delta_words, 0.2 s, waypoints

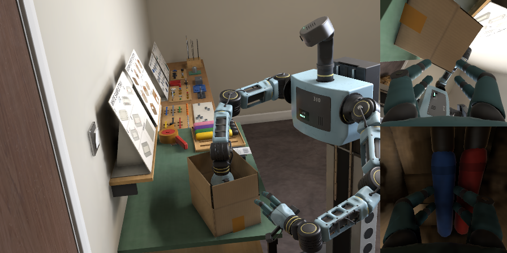R 36 909 1458, 0 100 0, 95 1 32, 31, tips 19 -23 130, 19 24 131, -19 25 131, -19 -23 130. L 167 803 1257, -44 0 90, -45 -87 -22, 44, tips 18 30 131, 19 -30 131, -19 -30 131, -19 30 131. Base. Camera 1756, -4 37 93, 99 11 0

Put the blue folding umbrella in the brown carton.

R right 5 down 2 away 2 tipright 1 close 15t500517494i500469486m500469486r500528488 L right 0 tipaway 0 close 1t500501501i500500500m500500500r500499500 B500500500
